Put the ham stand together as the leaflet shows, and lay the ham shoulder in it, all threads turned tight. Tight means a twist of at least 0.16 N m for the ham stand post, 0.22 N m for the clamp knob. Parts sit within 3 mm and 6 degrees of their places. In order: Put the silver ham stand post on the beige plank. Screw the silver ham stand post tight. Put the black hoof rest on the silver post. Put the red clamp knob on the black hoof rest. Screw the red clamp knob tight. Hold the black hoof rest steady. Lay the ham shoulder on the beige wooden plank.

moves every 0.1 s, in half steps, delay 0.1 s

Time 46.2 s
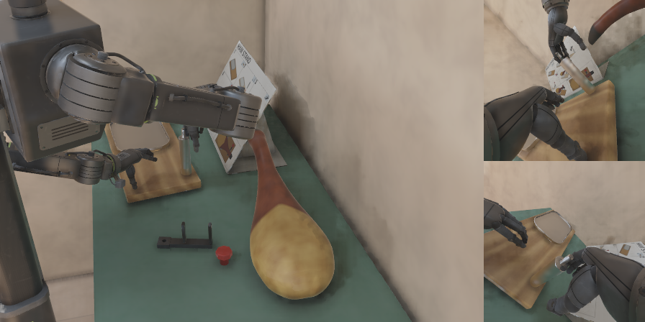C533 R463695578500600500465500594055t512505604i518575605m503572605r489572602l477576591e496628490 L429715570529586542451551429081t511509604i518411604m503410605r490410602l476412586e336659522

R408500474 Lt503516493
R436500457i500499500r500501500
R478500455i501502500
R518500477 Lt502516493
R542502500i501502500 Lt502517493
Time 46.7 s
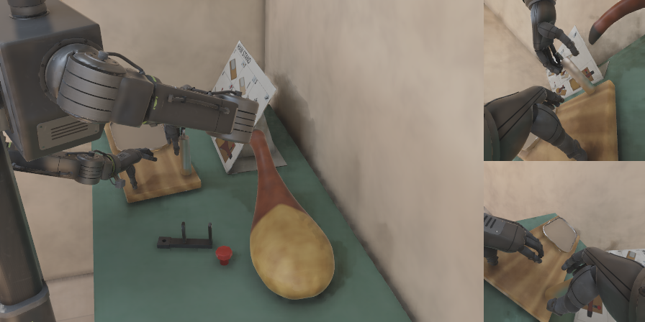C533 R450695573501600500465500594055t512505604i517572606m504574605r489575602l476579590e495631489 L428715570529586542451551429081t512509604i518411604m503410605r490410602l476412586e337659522

R557502511l501495502
R567502519r499494501l500495502
R571502521m499497500r498491501 Lt501517492
R563502524m498491500r499492500l500499500e504484509
R522502524i497493500m499491500r500499500l500501500e493490517 Lt501518492
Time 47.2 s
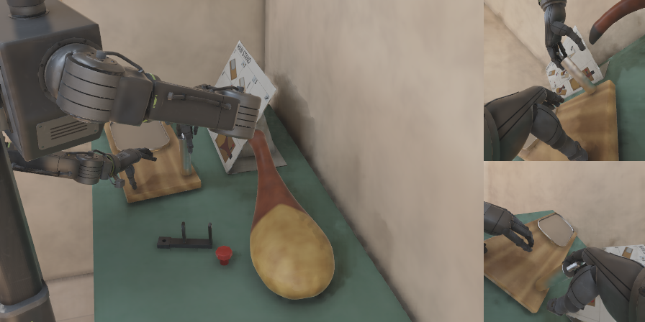C533 R461695576500600500464500593061t512505604i520581605m504577605r489573602l477574592e496628489 L428715570529586542452551429081t513509604i518411604m503410605r490410602l476412586e336659522

R471500518i497490500m500497500e483498524 Lt501518492
R424498497i498494500m500501500r501502500
R408498474
R437500459i500499500r500501500
R477500457i501502500
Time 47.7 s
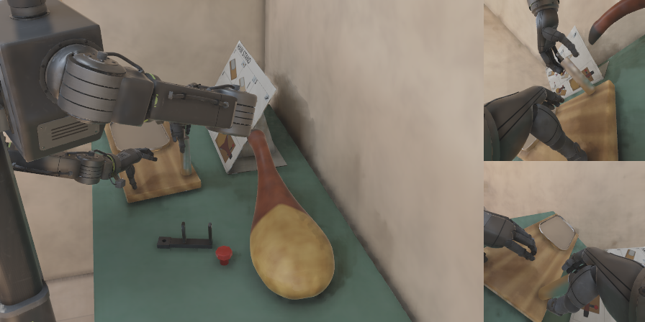C533 R452695576501600500465501594054t512505604i516571605m503573605r490573602l477575592e494628492 L428715570529586542451551429081t512510603i518411604m503410605r490410602l476412586e337659522

R518502477 Lt502517492
R540502498i501502500
R557502511 Lt502516493
R566502517r498494500l500496501
R571502521m499497500r498491500
